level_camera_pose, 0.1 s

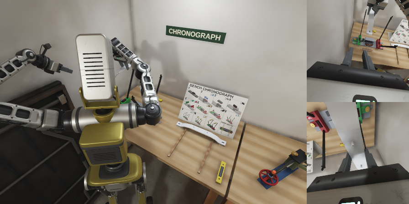R -221 510 1099, 18 94 27, -84 0 55, 39. L -496 394 818, 42 64 64, 83 2 -56, 28. Base. Camera 886, -1 61 79, 100 1 0
R445627525518594527416500555039 L376598454542564564583502444028 B500500500

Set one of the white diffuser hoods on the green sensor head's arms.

R437628523518595527416500554033
